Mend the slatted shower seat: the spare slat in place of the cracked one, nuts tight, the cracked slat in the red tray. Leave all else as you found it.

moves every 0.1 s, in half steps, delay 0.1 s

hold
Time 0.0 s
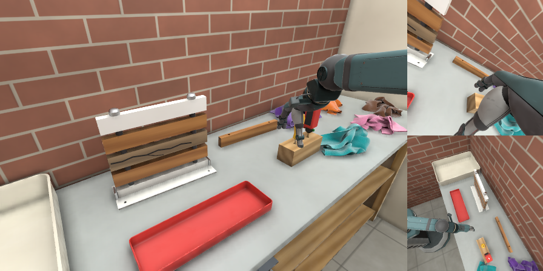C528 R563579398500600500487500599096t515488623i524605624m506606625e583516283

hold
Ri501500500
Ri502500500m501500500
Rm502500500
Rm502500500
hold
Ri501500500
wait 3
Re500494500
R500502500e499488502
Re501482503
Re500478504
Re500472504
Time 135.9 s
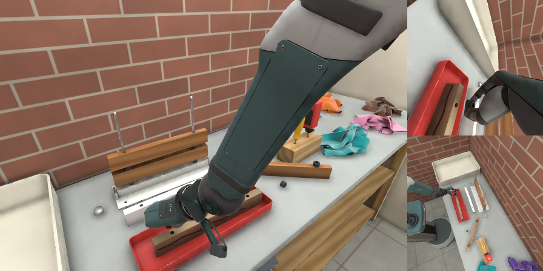C528 R476604342498584554400500496007t515532624i515563625m506544569e541483295

R474394534500504500500
R464400546500504500500
R455410558500506500500
R448422567500506500500
R442430573500506500500
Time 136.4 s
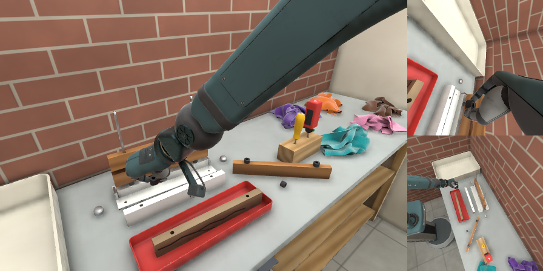C528 R467578353500584554400500499007t515532624i515563625m506544568e553478287

R439432577t501505499i501495499m500500499
R439432577502504501500t500506499i501494499m500500498
R442434575502504501500t500507498i501493498m500500498
R442434575500504500500m500500497
R442434575500504500500i501493498
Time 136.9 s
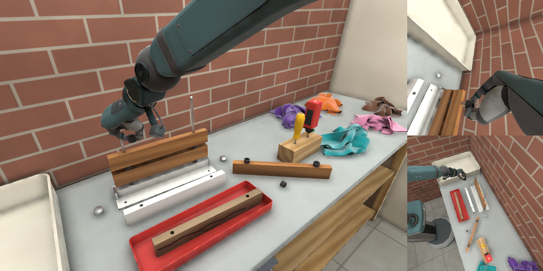C528 R452561372502584554400501503006t515532624i516562625m506544566e546481295

R439432577501504502500t501507498m500501498
R442434575501504502500
R448444569
R455462556502502501500
R471498536
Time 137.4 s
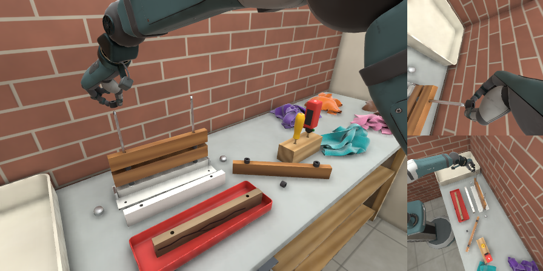C528 R438546390504584554400501507007t515532624i516562625m506545564e534490306

R488530515
R499530504t501506499i501494499m500500499
Rt500503499i500496499m500500501
R500500500i500497499m500499502
Rm500499503
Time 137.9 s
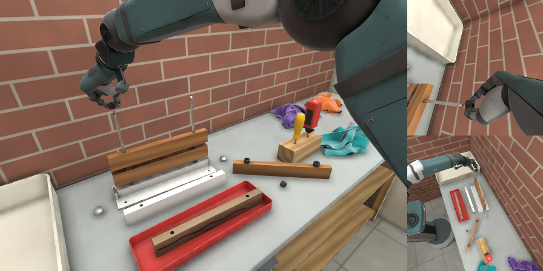C528 R435549393504584554400500507007t515532624i516562625m506545564e530494310

R500502500m500499503
R504508501499502502500
R505512504
R503512505
R501512502
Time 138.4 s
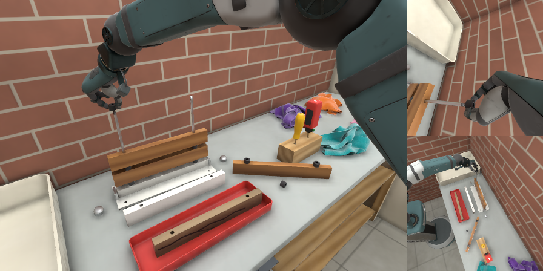C528 R436551394504584554400499508007t515532624i515563625m507543567e530494310

R502508499
R504504495
R501504496
R499506502
R499508502
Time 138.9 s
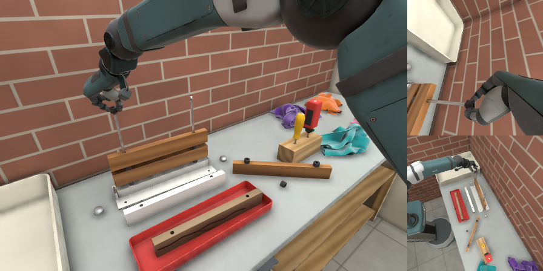C528 R436553393504584554400499508007t514532624i515563625m507543567e530494310

R499510502
R500514500
R500520500
R500540500
R500562500
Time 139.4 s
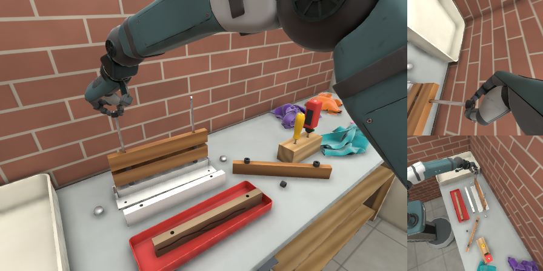C528 R436556394504584554400499508007t514532624i515563625m507543567e530495310

R500578500
R500584500
R500584500
R500580500
R500568500
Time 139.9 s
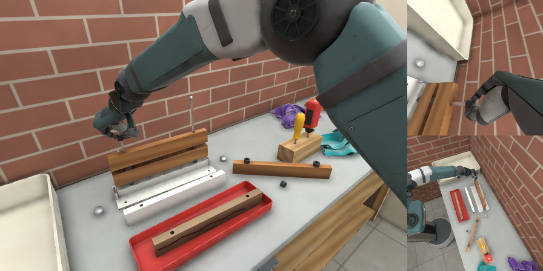C528 R436577394504584554400500508007t514532624i515563625m507543567e527498313

R500550500
R500526500
R500510500
Rt501505499i500495499
hold
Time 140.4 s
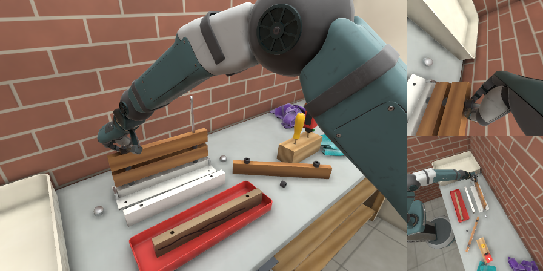C528 R436585394504584554400499508007t514532624i515563625m507544567e524501315

Rt501504499i501496499
Rt500501500i500499500
Rt500499500i500501500
Rt500497500i500504500
Rt500495500i500505500
